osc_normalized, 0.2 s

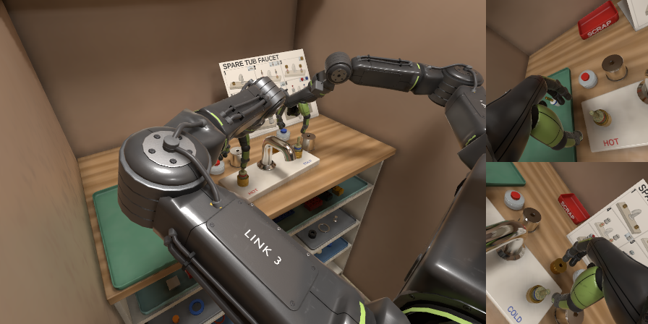R 546 -273 121, 0 -1 -100, 97 25 -1, 56, tips 15 11 124, 24 82 125, 7 82 125, -10 41 65, -21 40 58. L 541 -9 124, 0 1 -100, -99 -13 0, 56, tips 15 -11 124, 24 -82 125, 6 -82 126, -10 -41 65, -21 -40 59. Base. Camera 111 354 505, 60 -56 -57, -69 -72 -1

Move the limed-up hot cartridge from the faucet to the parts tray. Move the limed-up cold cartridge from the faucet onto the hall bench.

[-0.135, 0.005, -0.014, -0.002, -0.006, -0.269, -0.17, 0.000, 0.000, 0.000, 0.000, 0.000, 0.000, 0.000, 0.000, 0.000, 0.000, -0.006, 0.005, -0.005, -0.001, 0.007, -0.012, -0.143, -0.017, 0.000, 0.009, -0.137, -0.16, 0.000, 0.000, 0.000, 0.000, 0.000, 0.000, 0.000, 0.000, 0.000, 0.000, 0.000, 0.000, 0.005, 0.000, 0.007, 0.000, 0.000, 0.000]
